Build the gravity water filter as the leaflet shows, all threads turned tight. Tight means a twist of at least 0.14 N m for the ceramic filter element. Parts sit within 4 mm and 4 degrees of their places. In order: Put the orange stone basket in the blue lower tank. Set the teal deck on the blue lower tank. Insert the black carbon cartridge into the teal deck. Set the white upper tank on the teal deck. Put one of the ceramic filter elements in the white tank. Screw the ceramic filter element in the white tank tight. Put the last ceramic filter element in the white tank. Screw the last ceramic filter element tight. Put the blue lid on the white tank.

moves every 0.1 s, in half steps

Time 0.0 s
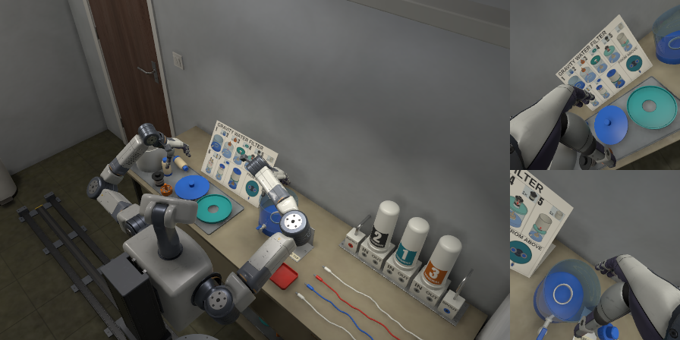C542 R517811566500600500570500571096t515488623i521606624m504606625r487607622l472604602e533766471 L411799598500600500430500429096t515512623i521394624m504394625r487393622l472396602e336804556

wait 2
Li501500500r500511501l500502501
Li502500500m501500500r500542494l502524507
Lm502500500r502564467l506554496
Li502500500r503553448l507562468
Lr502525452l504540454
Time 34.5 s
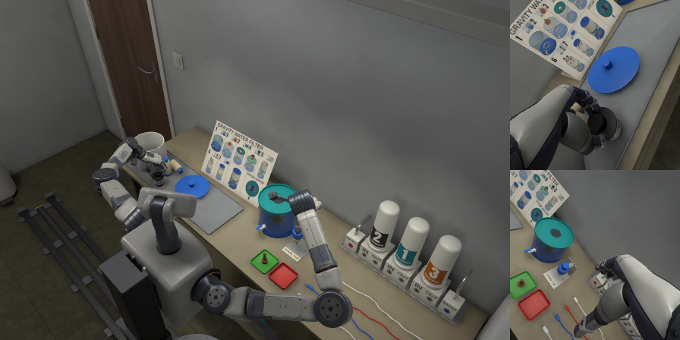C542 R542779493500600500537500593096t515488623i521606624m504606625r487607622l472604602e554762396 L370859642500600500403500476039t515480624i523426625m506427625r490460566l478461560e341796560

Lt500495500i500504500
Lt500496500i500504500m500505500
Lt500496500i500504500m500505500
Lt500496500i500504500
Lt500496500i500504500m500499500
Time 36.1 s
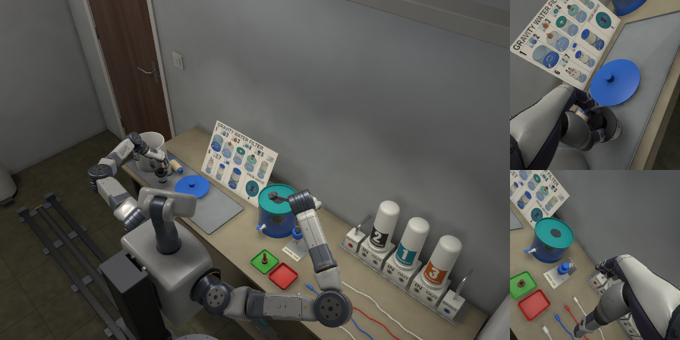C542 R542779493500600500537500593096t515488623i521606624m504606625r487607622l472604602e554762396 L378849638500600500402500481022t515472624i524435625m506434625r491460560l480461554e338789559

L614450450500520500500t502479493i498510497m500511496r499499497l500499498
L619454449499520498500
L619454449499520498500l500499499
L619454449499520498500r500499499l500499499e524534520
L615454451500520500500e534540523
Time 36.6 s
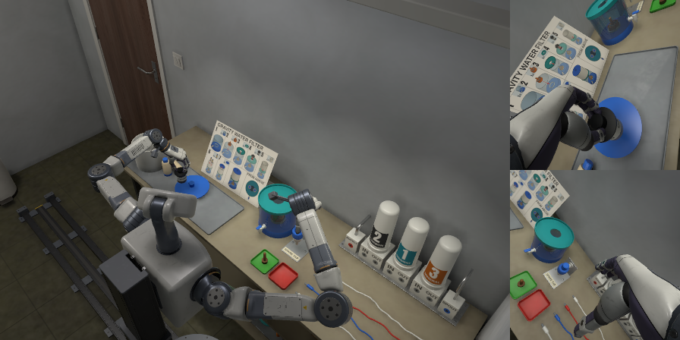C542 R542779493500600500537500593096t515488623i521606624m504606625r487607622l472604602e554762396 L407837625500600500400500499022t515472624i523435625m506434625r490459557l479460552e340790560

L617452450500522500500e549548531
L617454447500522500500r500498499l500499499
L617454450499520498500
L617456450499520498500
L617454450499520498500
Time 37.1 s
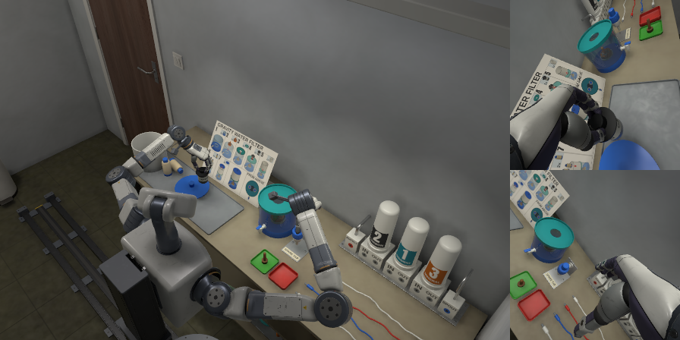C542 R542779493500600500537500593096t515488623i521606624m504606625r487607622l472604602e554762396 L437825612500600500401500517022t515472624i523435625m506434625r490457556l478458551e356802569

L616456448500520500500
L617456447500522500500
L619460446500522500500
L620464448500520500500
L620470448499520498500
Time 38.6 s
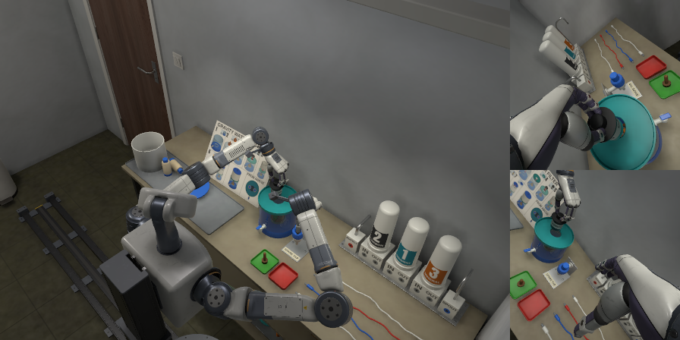C542 R542779493500600500537500593096t515488623i521606624m504606625r487607622l472604602e554762396 L523811575500600500423500564022t515472624i523435625m506434625r490457556l478458551e437794567

L515498494
L503498500499500498500
L498500501
hold
L500502500
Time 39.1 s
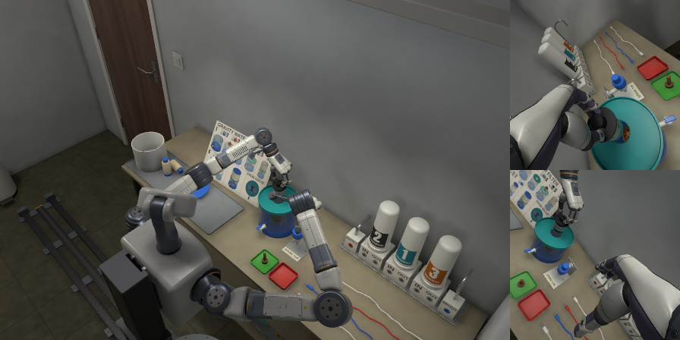C542 R542779493500600500537500593096t515488623i521606624m504606625r487607622l472604602e554762396 L525811574500600500424500565022t515472624i523435625m506434625r490457556l478458551e439794566

L498514501
L497528502498500501500
L497542502
L498550501
L498558501499500498500
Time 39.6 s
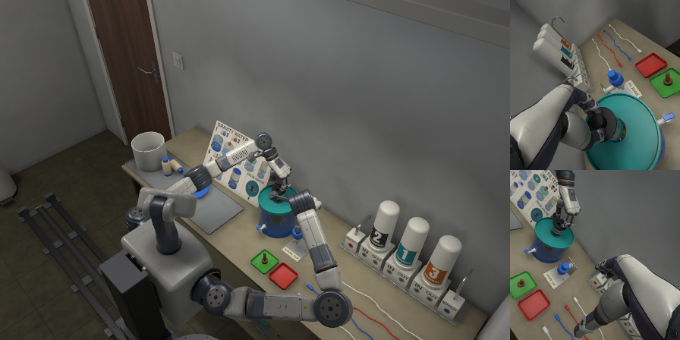C542 R542779493500600500537500593096t515488623i521606624m504606625r487607622l472604602e554762396 L525819574500600499424500565022t515472624i523435625m506434625r490457556l478458551e438798566

L500558500
L500554500
L500550500
L500538500
L500526500
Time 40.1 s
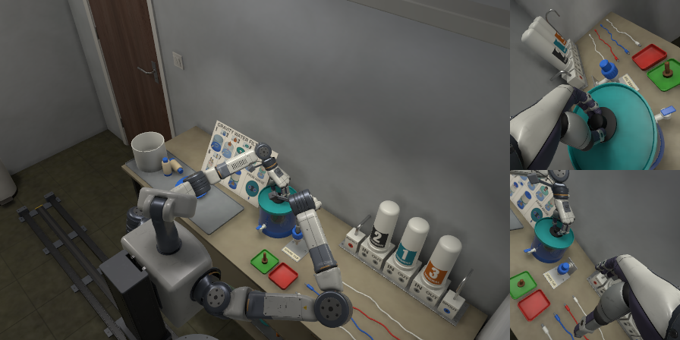C542 R542779493500600500537500593096t515488623i521606624m504606625r487607622l472604602e554762396 L525832574501600498424501565022t515472624i523435625m506434625r490457556l478458551e435806566

L499512498
L499504498
hold
Lt501480494
hold
Lt500490498i499505499m500506498
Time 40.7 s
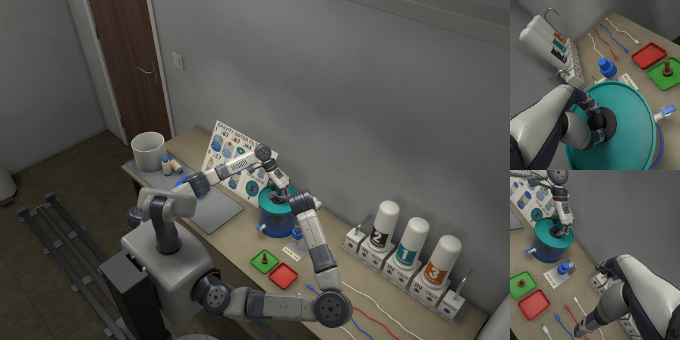C542 R542779493500600500537500593096t515488623i521606624m504606625r487607622l472604602e554762396 L524833574501600499424501565022t515472624i523435625m506434625r490457556l478458551e435807566

L500504500t501500500i500500501m500501500
Lt500502500i500498500m500498500
Lt500504500i500496500m500496500
Lt500508499i500491499m500490499r500501502l500501501
Lt500509500i500491500r500503503l500502505
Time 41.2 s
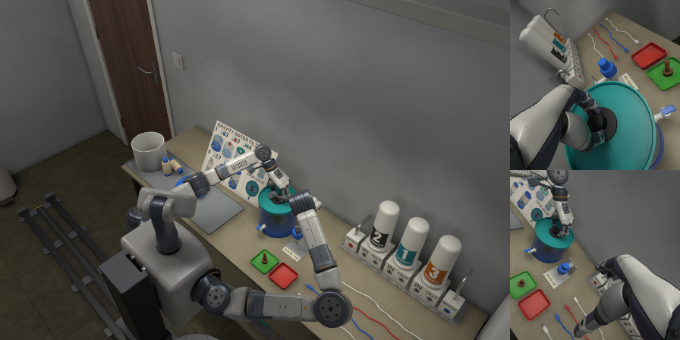C542 R542779493500600500537500593096t515488623i521606624m504606625r487607622l472604602e554762396 L524833574501600499424501565030t515475624i523430625m507430625r490458556l478459551e435807565

Lt500510500i500495500m500495500r500502506l500501504
Lr500501504l501502504
Re504508505 Lt500507501r500500503l501501504
Re509524513 Lr500500502l501501504
Re514536522 Lt500501501r500500502
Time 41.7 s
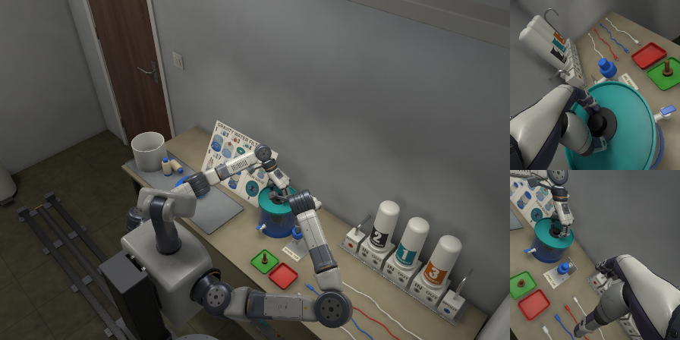C542 R542778493500600500537500593096t515488623i521606624m504606625r487607622l472604602e555764397 L524833574501600499424501565046t515486624i523425625m507425625r490460562l479461557e435807565

Re514542527 Lt500496500r500500502
Re513540528 Lt500492499i500503499m500503499r500500502
Re511540529 Lt501484497i500507499m499507498r500500499l500499498
Re510542535 Lt501479495i499510498m499510497r500500497
Re510546537 Lt501486497i499506499m500506499l501500497
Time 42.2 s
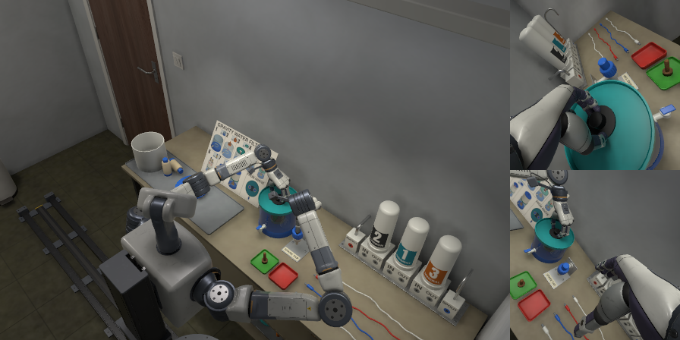C542 R542778493500600500537500593096t515488623i521606624m504606625r487607622l472604602e558775404 L524834574501600499424502565034t515478624i524429625m506429624r490460563l479460557e435807566

Re508546541 Lt501492499i500503500m500502500r500500497l501499498
R502500496e505538531 L502496499t501497500i500501501m500500501r500500497l501499498
R510500483e502528506 L502484499t501499500i500499500m500499500l500500498
R518500467e498516474 L502466499t501497500i500502500m500501500r499499498l500500498
R532502442e494510440 L500444500t500505501i500495500m500496501r500500504l500501503
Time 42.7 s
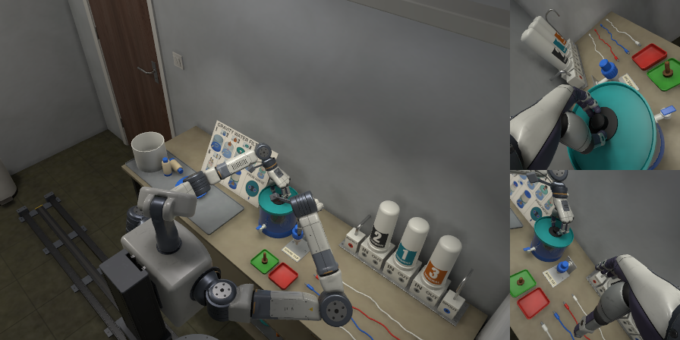C542 R543779490500600500537500593096t515488623i521606624m504606625r487607622l472604602e559783408 L525831574501600498424502565032t515476624i523430625m506429624r490460559l479460554e436805566

R541500421e487508413 L499434498
R553498403 L500440500
R556500393 L500462497r500500502l500500502
R559500391 L502480499r499500502l500500502
R559500393
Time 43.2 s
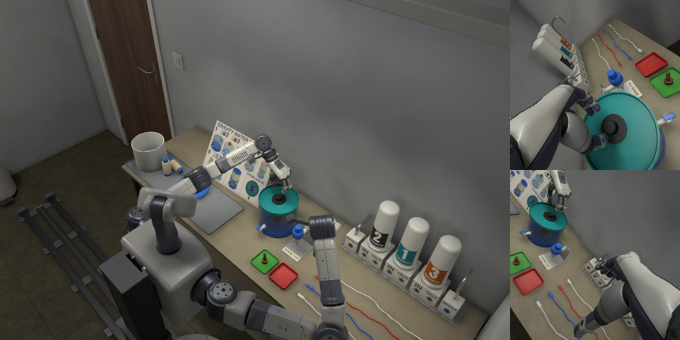C542 R556779466500600500537500593096t515488623i521606624m504606625r487607622l472604602e552785382 L525819574501600499424501565040t515481625i523425625m506426625r490460564l479461558e437799566

R553500405 Lr500500502
R543500422 L498500501
R528500450 Lr500500501
R516500474
R507498490499498498500e505512506 Le500500500
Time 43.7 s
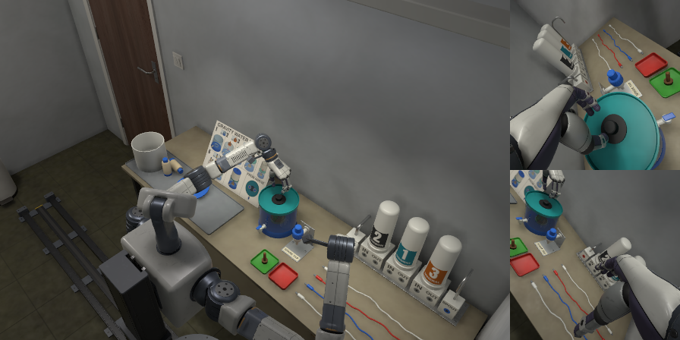C542 R565779449500600500537500593096t515488623i521606624m504606625r487607622l472604602e543783366 L524819574501600499424501565041t515481625i523425625m506426625r490460566l479461559e437799566

R507498490e517538527 Le500500500
R506504488500500500500e518542532
R506504491500502503500
hold
hold
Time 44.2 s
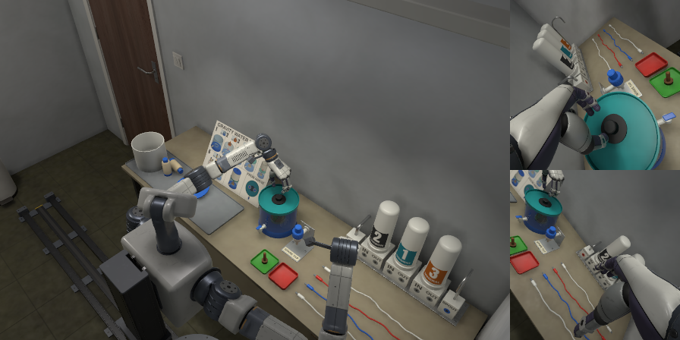C542 R567779447500600500537500593096t515488623i521606624m504606625r487607622l472604602e546790370 L525819574501600499424501565041t515481625i523425625m506426625r490460566l479461559e437799566

hold
B500501500
B500508500
B500521500
B500536500
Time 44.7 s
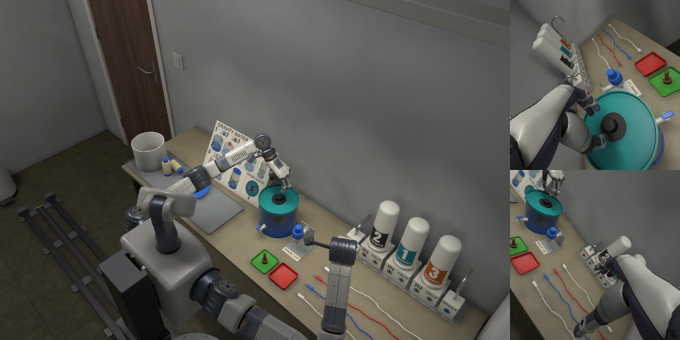C542 R565779448499600500537500593096t515488623i521606624m504606625r487607622l472604602e543790372 L523819575500600499424501565041t515481625i523425625m506426625r490460566l479461559e435799569

B500548500
B500557501
B500563501
B500565500
B500564500
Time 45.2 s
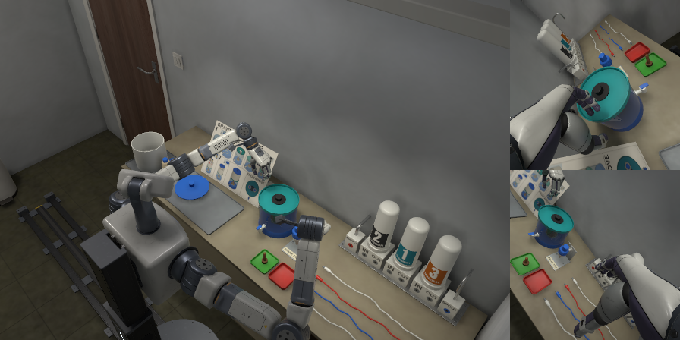C542 R544779470500600500537500593096t515488623i521606624m504606625r487607622l472604602e523790393 L501819597501600499424501565041t515481625i523425625m506426625r490460566l479461559e414799589

B500558500
B500550501
B500539500
B500526500
B500512500
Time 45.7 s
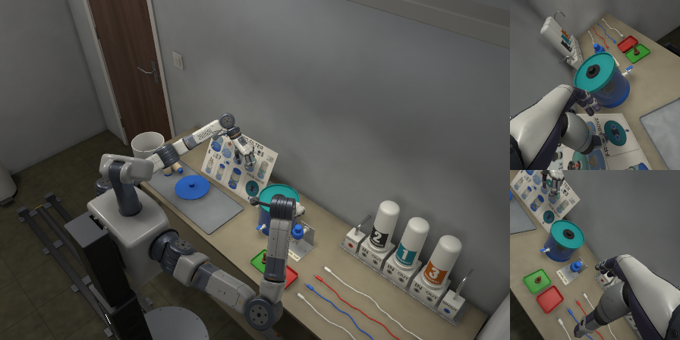C542 R526778487500600500537500593096t515488623i521606624m504606625r487607622l472604602e506790410 L484819614501600498424502565041t515481625i523425625m506426625r490460566l479461559e397799606

L505500496501500502500
hold
L503500498
R498500501
L497500502
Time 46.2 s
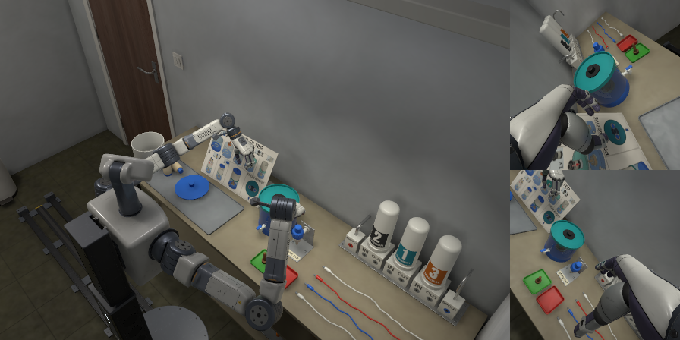C542 R526779487500600500537500593096t515488623i521606624m504606625r487607622l472604602e506790410 L484819614500600499424501565041t515481625i523425625m506426625r490460566l479461559e397799606

hold
hold
hold
L484500509501498502500t500494500i500510500m500505500
L465500523501494502500i500511500
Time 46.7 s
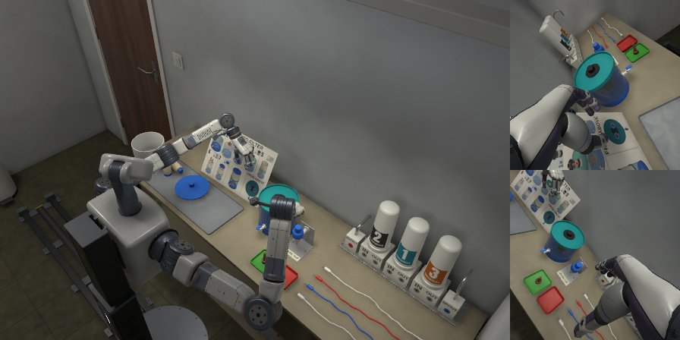C542 R526779487500600500537500593096t515488623i521606624m504606625r487607622l472604602e505790410 L483819615500600499424501565039t515480625i524426625m506426626r490460566l479461559e396799606

L436502541502488503500i500505500m500505500
L415504556502484503500t500495500i500504500m500505500
L396508568504482505500t500495500m500505500
L389512572503480508500t500497499m500502499
L385516573503480508500t501490497i499506498m500505498r500500498l500500499
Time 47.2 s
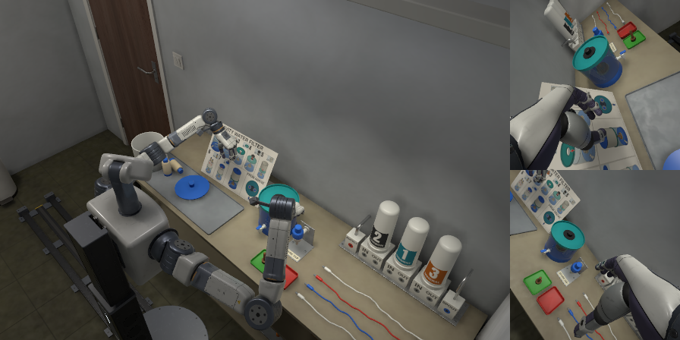C542 R526779487500600500537500593096t515488623i521606624m504606625r487607622l472604602e505790410 L461820629496600502416496554022t515472625i524436625m506434625r490460566l479461559e377804614

L385518573503478508500t500499500i501500500m500501500r500500501l500500501e404506520
L383518574503478508500i500499501r500500501e405502515
L385520576501478509500i501497501r500500501l500500501e410498508
L385520576501480509500i500499500
L385522576501480509500
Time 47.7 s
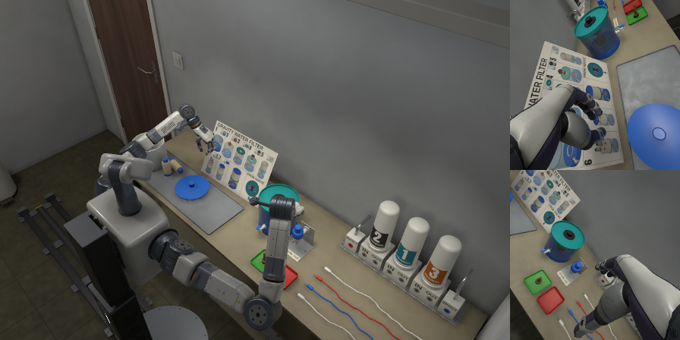C542 R526779487500600500537500593096t515488623i521606624m504606625r487607622l472604602e505790410 L431825648489599502408489536020t515471624i524436625m506435625r490460566l478461560e354805617

L386520575503480508500
L386520575503478508500
L386520575503478508500
L383520574503480508500
L385520576503480508500
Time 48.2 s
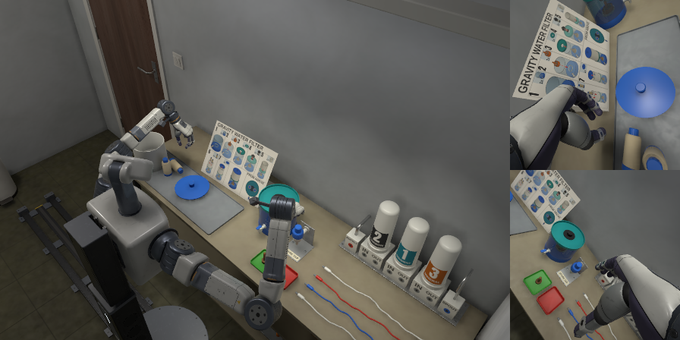C542 R526779487500600500537500593096t515488623i521606624m504606625r487607622l472604602e505790410 L402830667483598502403483519020t515471625i524436625m506435625r490460566l478461560e338803616

L386520575503480508500
L394520569503480508500
L404516562503482508500
L428512547502486506500
L452508532502492503500
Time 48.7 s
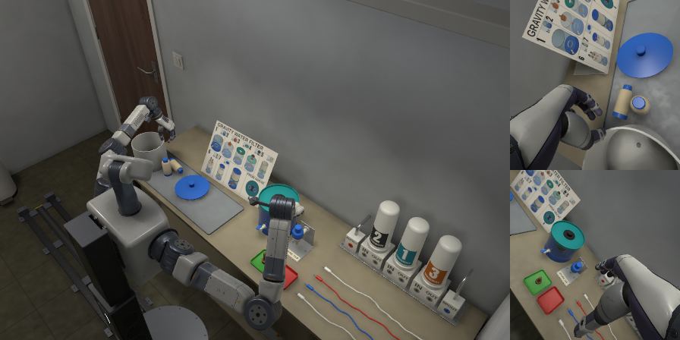C542 R526779487500600500537500593096t515488623i521606624m504606625r487607622l472604602e505790410 L376835684477597500403477502020t515471625i524436625m506435625r490460566l478461560e333799616

L479504515501496502500
L492502506
hold
hold
hold
L500514500
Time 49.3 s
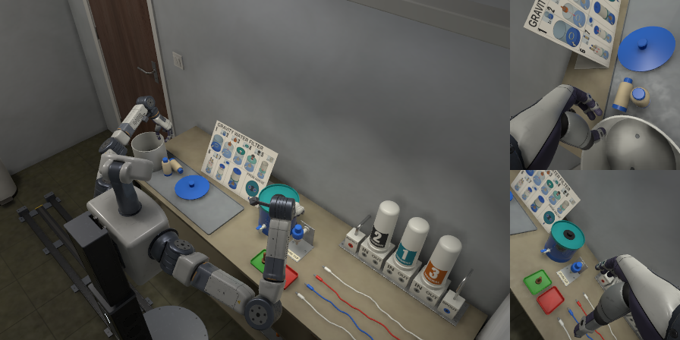C542 R526779487500600500537500593096t515488623i521606624m504606625r487607622l472604602e505790410 L373835686476597500403476501020t515471625i524436625m506435625r490460566l478461560e333799616

L500528500e494504499
L500538500
L500538500
L502536499
L502528499
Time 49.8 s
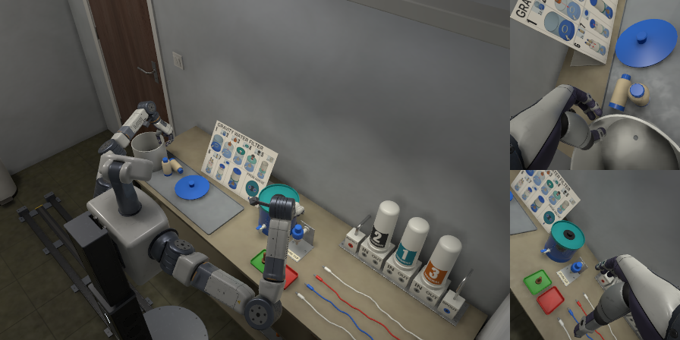C542 R526779487500600500537500593096t515488623i521606624m504606625r487607622l472604602e505790410 L373844686476597500403476501020t515471625i524436625m506435625r490460566l478461560e332801615

L500516500
hold
hold
hold
Lt500494500i500505500m500505500
hold
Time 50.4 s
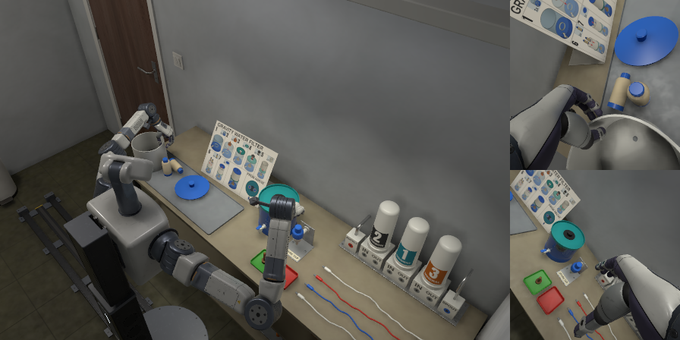C542 R526779487500600500537500593096t515488623i521606624m504606625r487607622l472604602e505790410 L373846686476597500403476501016t515469625i524438625m506438625r490460566l478461560e332802615

Li500505500m500505500
Lt500495500i500505500m500505500
Lt500495500i500505500m500505500
Lt500495500i500505500m500505500
Lt500495500i500506500m500505500
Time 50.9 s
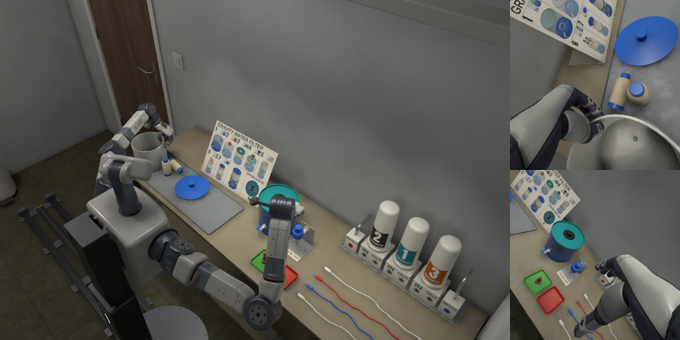C542 R526779487500600500537500593096t515488623i521606624m504606625r487607622l472604602e505790410 L373846686476597500403476501002t515461625i524445626m506444626r490460566l478461560e332802615

Li500501500m500501500
L500492500t501484494i498508497m500507496r500500498l501500498
L500476500t504468483i496514492m499514491r500500497
L501452502t506459474i495521489m498520487l501500497
L502426499r500500497
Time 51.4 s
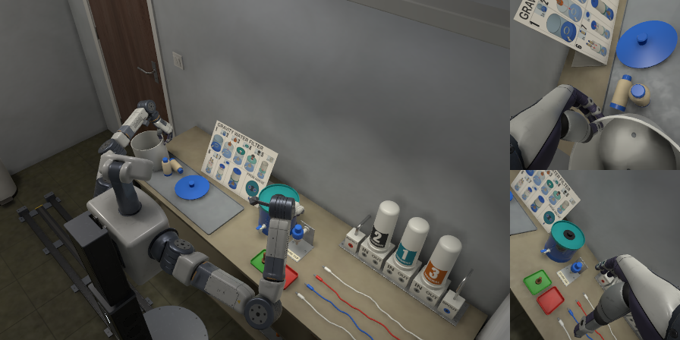C542 R526779487500600500537500593096t515488623i521606624m504606625r487607622l472604602e506790410 L373840686477597500403477501000t515459624i523446625m506445625r490460564l479461557e332801615

L500412497t506460475i495521490m498521488r500500497l501500497
L500402497
L502404499i496522489m498521487r500500497l500500498
L502404499i495521489l500500498
L502408499
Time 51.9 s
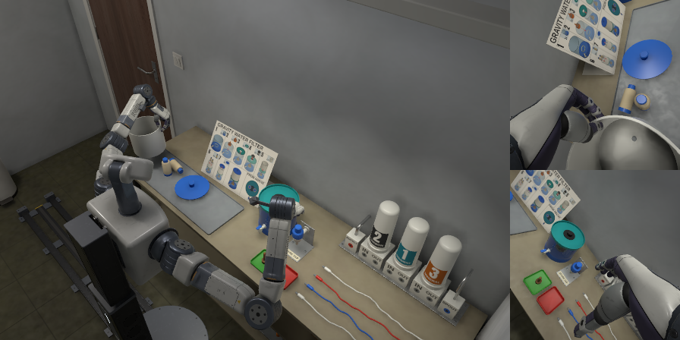C542 R526779487500600500537500593096t515488623i521606624m504606625r487607622l472604602e506790410 L373816686477597500403477501000t515459624i524447625m506446625r490460560l479461554e336791617

L500408500r500499497l500499498
L502418499
L500436497
L502460499t507460475i494520490r500499499l500499498
L500480500
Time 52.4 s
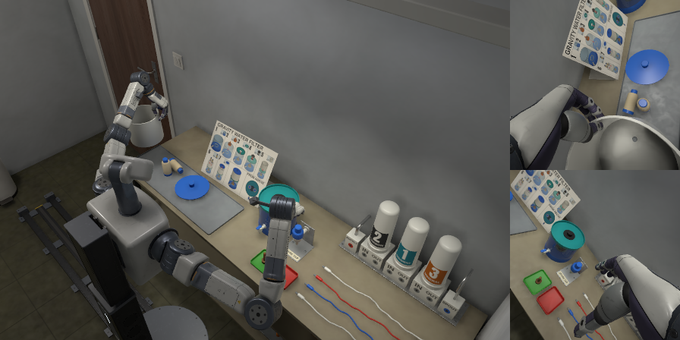C542 R526779487500600500537500593096t515488623i521606624m504606625r487607622l472604602e506790410 L373801686477597500403477501000t515459624i524447625m506446625r490459557l478459552e342781619

hold
Lr499499499l500499500
hold
L500498497501500504500
hold
